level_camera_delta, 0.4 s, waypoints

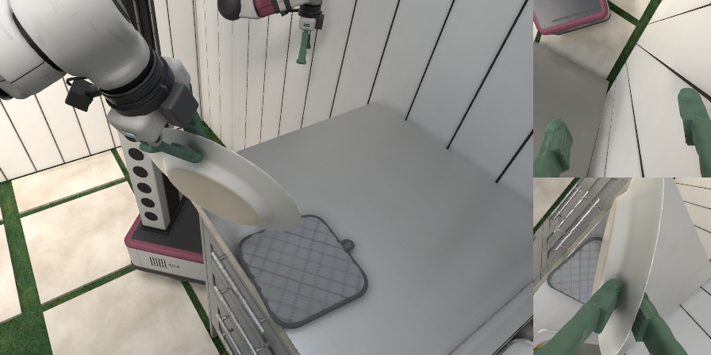R -74 306 363, 30 89 34, 36 -44 82, 3. L 156 531 1128, 0 100 0, 20 0 98, 100. Camera 568, 5 70 71, 100 -7 0

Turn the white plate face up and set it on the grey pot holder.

R535525510525536474498 L499500501500500500500
